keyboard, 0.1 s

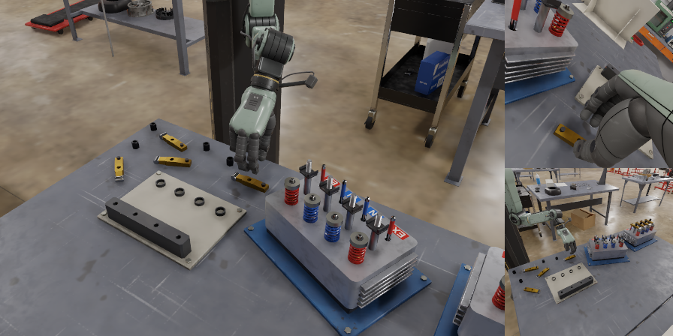R 5 630 851, -1 100 -3, -49 -3 -87, 32, tips 19 30 149, 31 82 150, 8 82 150, -13 49 80. Base. Camera 703, 0 61 79, 100 1 0

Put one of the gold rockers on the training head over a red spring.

> a8 s1 e1 B -2 0 0.9
